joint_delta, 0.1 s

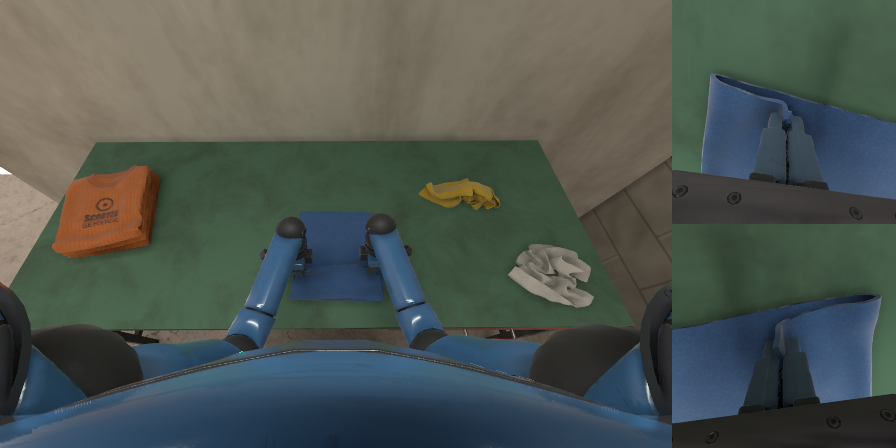R joints -15 4 89 3 -102 -75, 410 -118 852, -16 0 -99, -99 -1 16, 7. L joints -15 2 91 3 -102 -74, 401 116 851, -16 0 -99, 99 1 -16, 6. Torso joints 790. Base. Head 0 60. Camera 97 0 1699, 50 0 -87, 0 -100 0

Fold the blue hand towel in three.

R512540446511465490497 L510542445511464492501 B500500500
